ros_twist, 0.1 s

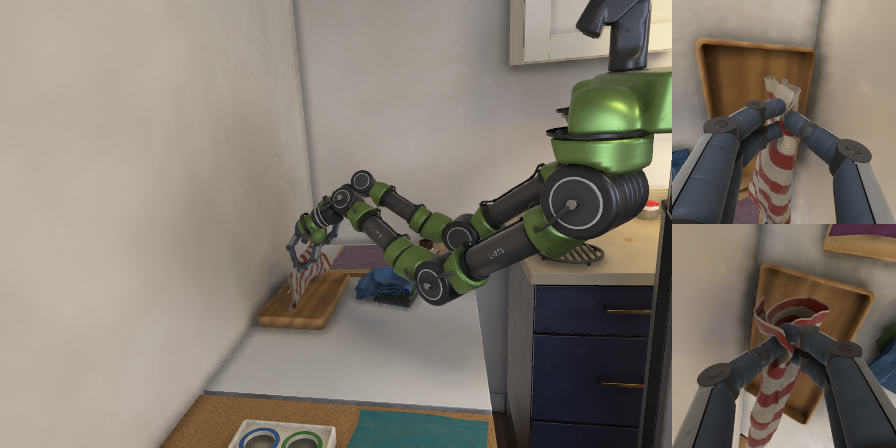R 840 -246 175, 40 8 -91, -79 -48 -39, 0, tips 0 -7 144, 12 4 147, -12 5 147. L 796 -30 176, 40 8 -91, 89 18 41, 0, tips 0 9 145, 12 -7 148, -12 -4 147. Base. Camera 120 1038 644, 44 -86 -27, -90 -43 -9

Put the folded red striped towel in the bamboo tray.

right_twist: {linear: {x: 0.083, y: 0.013, z: -0.021}, angular: {x: 0.02, y: -0.08, z: 0.09}}
right_gripper: {position: 0.000}
right_thumb: {thumb_x: 0.000, thumb_y: 0.000, thumb_z: 0.000}
right_index: {index_x: 0.000, index_y: 0.000, index_z: 0.000}
right_middle: {middle_x: 0.000, middle_y: 0.000, middle_z: 0.000}
left_twist: {linear: {x: 0.077, y: 0.013, z: -0.013}, angular: {x: 0.04, y: -0.11, z: 0.00}}
left_gripper: {position: 0.001}
left_thumb: {thumb_x: 0.000, thumb_y: 0.000, thumb_z: 0.000}
left_index: {index_x: 0.000, index_y: 0.000, index_z: 0.000}
left_middle: {middle_x: 0.000, middle_y: 0.000, middle_z: 0.000}
cmd_vel: {linear: {x: 0.000, y: 0.000}, angular: {z: 0.00}}
